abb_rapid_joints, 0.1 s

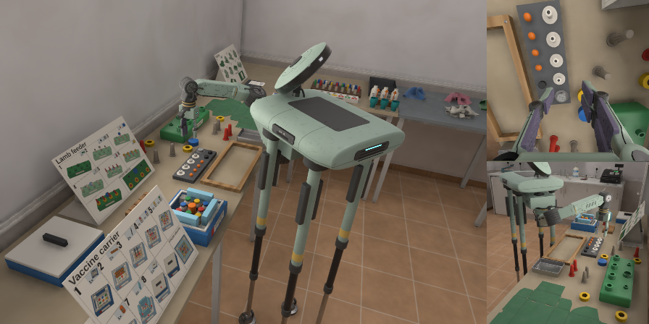R joints 21 111 -71 102 -65 103 -35, 596 256 152, 0 0 -100, 84 54 0, 48. Torso joints 600. Base. Camera -789 898 949, 69 -49 -53, -54 -84 7
MoveAbsJ [21.2,110.7,-71.3,102.4,-65.1,102.6,-35.4], vmax, fine, tool0;
g_MoveTo 47.9;
Set_torso [599.8];
Set_base [0.0,0.0,0.0];

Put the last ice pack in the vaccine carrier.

MoveAbsJ [21.1,110.8,-71.2,102.5,-65.0,102.6,-35.2], vmax, fine, tool0;
Set_base [-20.5,11.7,0.0];
